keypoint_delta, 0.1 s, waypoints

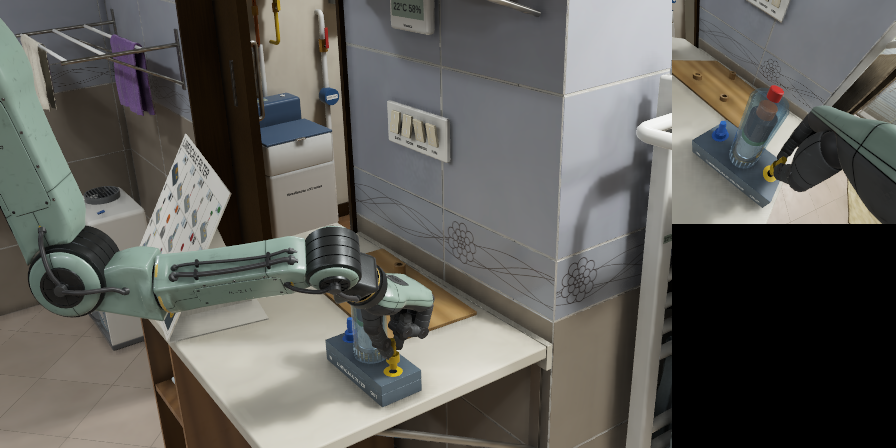R 43 660 1060, -2 99 16, 77 -8 63, 0, tips 18 43 148, 22 68 150, 8 54 76, -14 52 67. Base. Camera 753, -3 39 92, 100 7 0

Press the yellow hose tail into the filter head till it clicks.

R501509500499500500499500500t503514496i502486495m500500500r500499500 B501500500
